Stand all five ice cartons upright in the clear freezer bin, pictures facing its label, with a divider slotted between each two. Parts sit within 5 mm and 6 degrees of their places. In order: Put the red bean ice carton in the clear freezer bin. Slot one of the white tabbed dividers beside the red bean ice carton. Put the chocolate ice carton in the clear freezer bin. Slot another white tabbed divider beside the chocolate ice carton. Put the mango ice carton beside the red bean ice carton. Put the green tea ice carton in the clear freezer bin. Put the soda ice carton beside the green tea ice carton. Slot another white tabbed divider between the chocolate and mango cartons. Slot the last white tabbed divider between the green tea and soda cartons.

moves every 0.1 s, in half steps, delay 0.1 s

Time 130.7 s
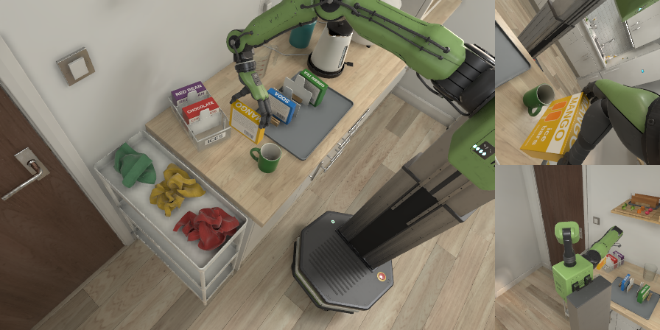C559 R522700420475591467579500439096t515479617i522617617m504616620r488613618e567611439

R504496502 B510500499
hold
hold
hold
hold
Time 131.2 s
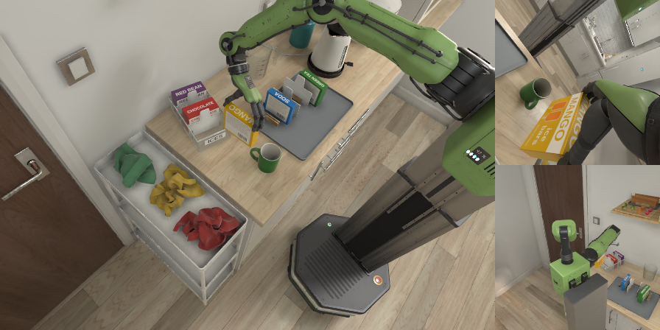C559 R518700418474591467579500439096t515479617i522617617m504616620r488613618e563611436

Rt498507503i500488505m500493502
hold
hold
hold
R492492504500510500500t499509503i499490504m499495501
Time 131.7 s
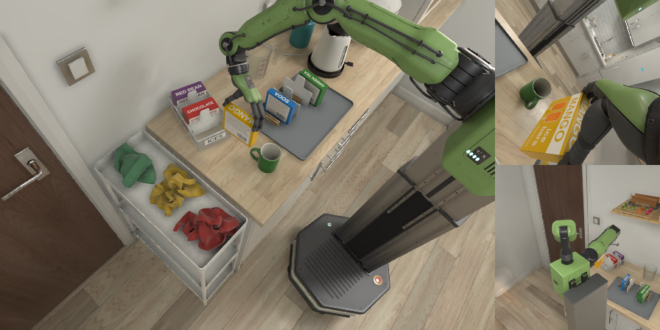C559 R518700417474591467579500439096t515477617i522616617m505615620r488613618e563611436

R480486510500524500500
R464480518500540500500
R452478526500552500500t500508502
R446478532500558500500
R444482534500560500500
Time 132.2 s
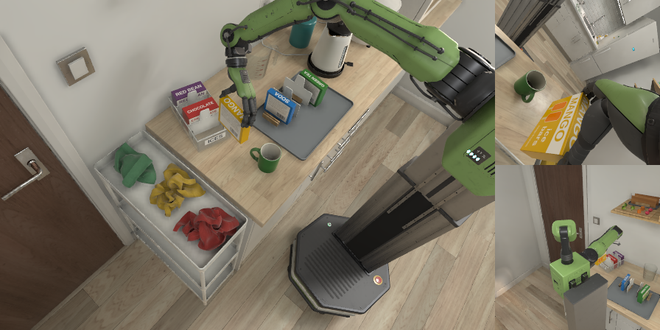C559 R511697421467591474560500420096t515478617i521617617m504616620r488613618e567611440

R442484536500560500500
R442484538500560500500
R442486542500560502500t498506502
R444486546500560502500
R446484550500560502500t497506502
